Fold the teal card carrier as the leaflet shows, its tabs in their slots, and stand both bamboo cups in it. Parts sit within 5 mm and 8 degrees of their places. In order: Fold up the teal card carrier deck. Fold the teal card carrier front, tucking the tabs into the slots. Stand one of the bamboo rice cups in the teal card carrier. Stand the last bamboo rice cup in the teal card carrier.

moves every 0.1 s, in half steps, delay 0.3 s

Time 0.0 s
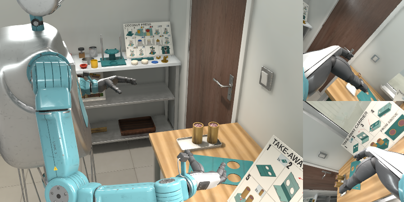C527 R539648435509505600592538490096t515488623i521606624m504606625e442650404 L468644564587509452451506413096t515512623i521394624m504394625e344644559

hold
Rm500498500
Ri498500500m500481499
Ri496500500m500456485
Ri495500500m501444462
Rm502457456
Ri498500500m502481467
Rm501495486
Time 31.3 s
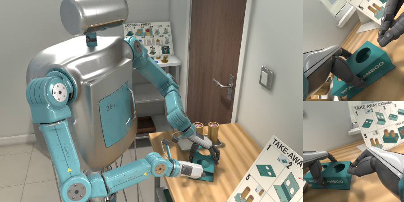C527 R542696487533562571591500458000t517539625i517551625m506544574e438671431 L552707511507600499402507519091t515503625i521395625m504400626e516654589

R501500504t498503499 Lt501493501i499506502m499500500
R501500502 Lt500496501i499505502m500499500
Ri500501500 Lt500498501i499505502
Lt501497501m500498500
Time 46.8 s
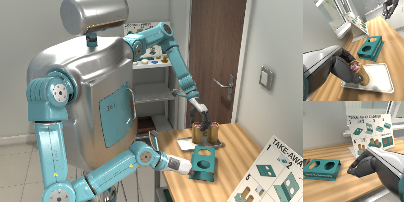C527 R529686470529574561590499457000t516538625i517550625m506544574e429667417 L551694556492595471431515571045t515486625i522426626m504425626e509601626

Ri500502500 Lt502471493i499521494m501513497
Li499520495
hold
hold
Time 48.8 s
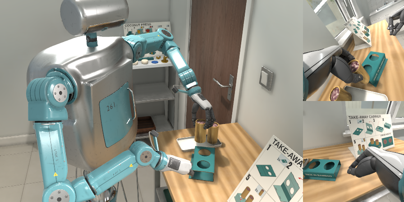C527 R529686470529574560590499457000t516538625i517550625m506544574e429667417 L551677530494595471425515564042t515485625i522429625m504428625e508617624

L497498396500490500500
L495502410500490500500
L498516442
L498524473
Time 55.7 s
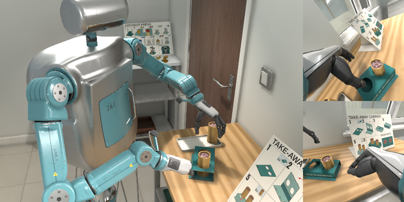C527 R529686470528574561591500458000t516538625i517550625m506544574e430667417 L558676522502596472410514541083t515503624i521405626m504405626e507638615

L529496592499480498500e458454537
L527500589498480500500e442496525
L524506580500482500500
L516518551500488498500
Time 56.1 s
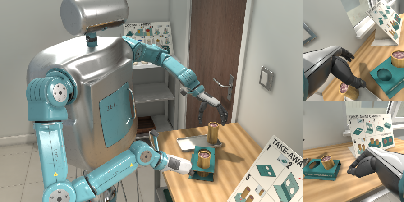C527 R529686470528574561591500458000t516538625i517550625m506544574e430667417 L565675543508595471405516527083t515503624i521405626m504405626e500622627

L509524523
L504518509
L501508502
L500504502
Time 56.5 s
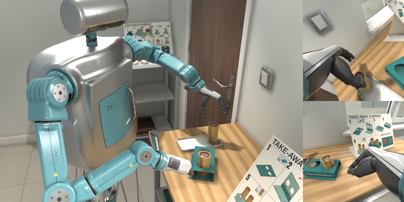C527 R529686470528574560591500457000t516538625i517550625m506544574e430667417 L569678556511595471403517516083t515503624i521405626m504405626e492625628

hold
hold
hold
hold
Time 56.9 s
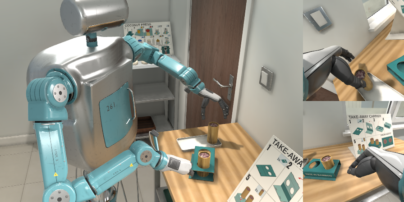C527 R529686470528574560591500457000t516538625i517550625m506544574e430667417 L570679557512595471403517516083t515503624i521405626m504405626e492626628

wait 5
L500516500t500495501m500502500
L500530498t500489501i500506500m500508500
L500536498t500486500i500510499m500512499
L502536500m500512500
L500536500t500490500i500510500m500512500
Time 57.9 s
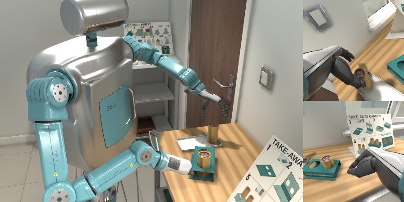C527 R529686470528574560591500457000t516538625i517550625m506544574e430667417 L570683557512595472403517516077t516499625i521406626m504407626e492627628

L500536500t500489500i500512500m500512500
L500534500t500490500i500513500m500512500
Ri500501500 L500530500t500503500i500512500m500505500
L500518500t500493499i500503499m500502499
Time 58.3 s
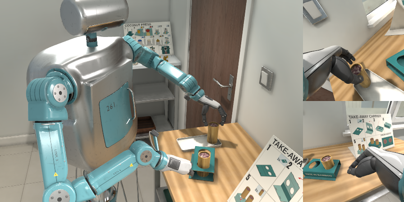C527 R529686470528574560591500457000t516538625i517550625m506544574e430667417 L570690557512595472403517516049t516485625i521419626m504423625e491632626

Lt500480496i499507498m501505498
Ri500502500 Lt501469493i499511497m501507498
Lt501472493i499514497m501508497
Lt501471492i500518496m500513496
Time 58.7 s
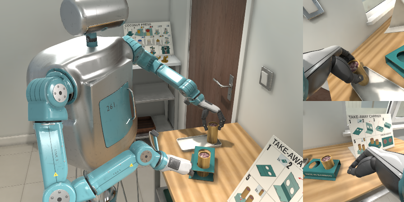C527 R529686470528574560591500457000t516538625i517550625m506544574e430667417 L570694557511595471403517516044t516484624i521425625m504425625e490635625

hold
Lt500472493
Lm501513497
hold
hold
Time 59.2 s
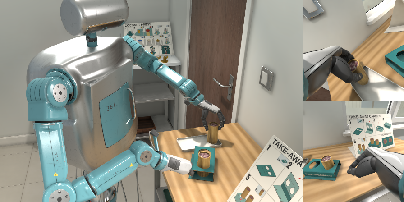C527 R529686470528574560591500457000t516538625i517550625m506544574e430667417 L570694557511595472403516516041t517482624i522426625m503425625e490635625

hold
L500482500
L500460500e509468513
L499444498t501474494i498514497m501512497
L496438491500502500500t501477495i498512498m501511497
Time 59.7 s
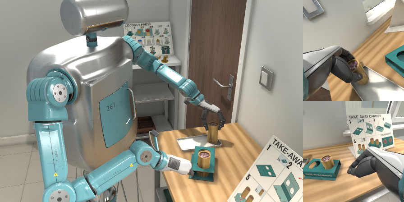C527 R529686470528574560591500457000t516538625i517550625m506544574e430667417 L570694557511595472403516516041t516482624i522426625m503425625e490634625

L488440472500506500500t501479495i498511498
L479448450500512500500t501475494i499513497m501512497
L471468427500516500500t501472493i499516497m501513497
L466484411500520500500t501471492i499516496m501513496
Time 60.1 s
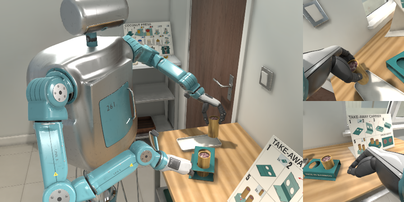C527 R529686470528574560591500457000t516538625i517550625m506544574e430667417 L569682556511595471403517517042t515482624i522426625m503425625e493626628

L463494407500522500500
L463496408500522500500
L464498411498520501500
L468502420498518501500
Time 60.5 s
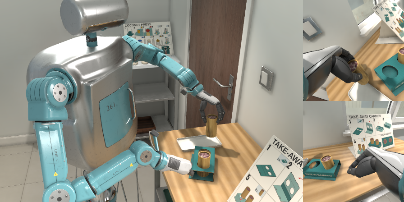C527 R529686470528575560590500457000t516538625i517550625m506544574e430667417 L563676539508595471406517529041t515482624i522426625m503425626e501629623

L478514447500514500500
L488522474
L494520490
L497510495498502500500
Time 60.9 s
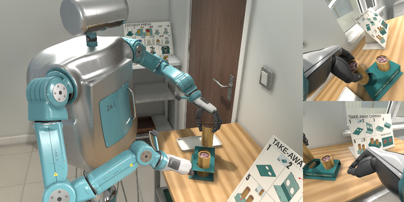C527 R529686470528575560590500457000t516538625i517550625m506544574e430667417 L555677522503595470411516542041t515482624i522427625m503425625e505641614

hold
Ri500503500
hold
hold
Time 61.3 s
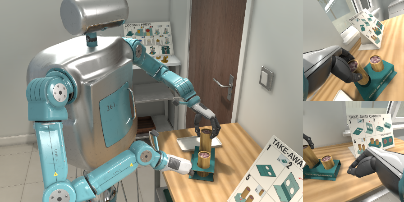C527 R529686470528574560591500457000t516538625i517550625m506544574e430667417 L554681519503595469412517544041t515482624i522427625m503425625e504644613

L500500500
hold
Ri499502500
hold
Ri500502500
hold
L500502498504500501500
L499508496510500502500
L499514494510500500500
L499516496
L500520500
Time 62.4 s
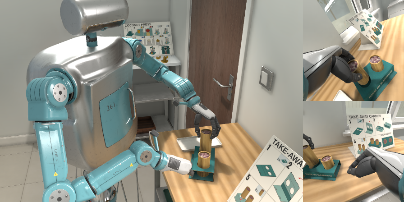C527 R529686470528574560591500457000t516538625i518550625m506544574e430667417 L554681519502596471412515544041t515482624i522427625m503425625e505645611

L498526501
L498530500
L500534500
L500532500
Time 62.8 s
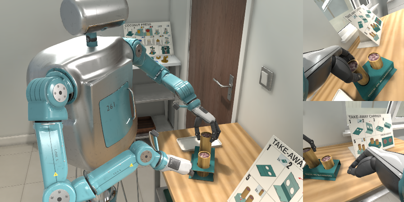C527 R529686470528574560591500457000t516538625i518550625m506544574e430667417 L554685519502597474412514545041t515482624i522427625m503425625e504647610

L500526500
L500518500
L500512500
L500506500
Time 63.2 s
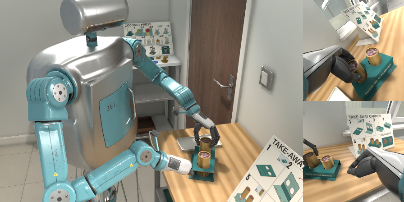C527 R529686470528574560591500457000t516538625i518550625m506544574e430667417 L554692518502597474412514545041t515482624i522427625m503425625e502649609

L500502500
Lt503471492m502513496
hold
hold
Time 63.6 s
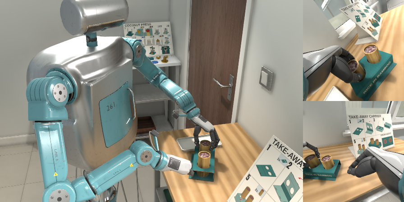C527 R529686470528574560591500457000t516538625i518550625m506544574e430667417 L554695519502597474412514545041t516482624i522427625m504425625e501650609

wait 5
Ri499501500
hold
hold
Ri500502500
Rt499502499i500503501 L500502500t501481496i499510498m501509498
Rt499490501i499515503 Lt500495500i500502500m500502500
Rt499472501i498535503 Lt500501500i500499500m500499500
Rt500464500i498541500 Lt500501500i500499500m500499500
Rt500471498i499530498 Lt500501500i500498500m500498500
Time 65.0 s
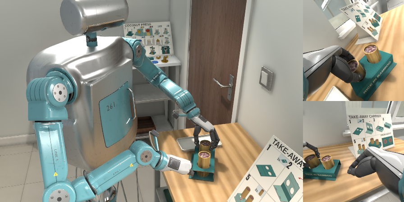C527 R529686470528574560591500457000t515538625i517553626m506544574e430667417 L554695519502597474412514545042t516483624i522426625m504425626e501650609

Rt500485498i500515497 Lt500502500i500498500m500498500
Ri500506497 Lt500507500i500493500m500493500
L500500500t499511500i499488500m500489500
Ri500502498 Lt499514500i499484500m500485500
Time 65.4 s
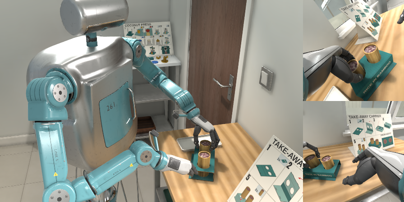C527 R529686470528574560591500457047t515503625i515588628m506544574e430667417 L554695519502597474412514545047t516485625i522424625m504422626e501650609

Ri500501499 Lt499513500i499486500m500487500
Rt500501500 Lt500508500
hold
hold
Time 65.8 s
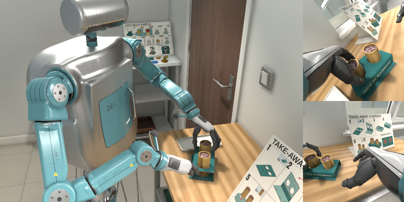C527 R529686470528574560591500457051t515502624i515591626m506544574e430667417 L554695519502597474412514545076t515499625i521408626m504407626e501650609

hold
L500494500
L500476500
L500458500
L500446500
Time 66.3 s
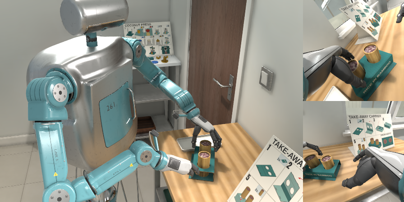C527 R529686470528574560591500457050t515502624i515591626m506544574e430667417 L554695519502597474412514545083t515503625i521404626m504404626e501650609

L499438506
L499436520e520454528
L499442539
L497458563
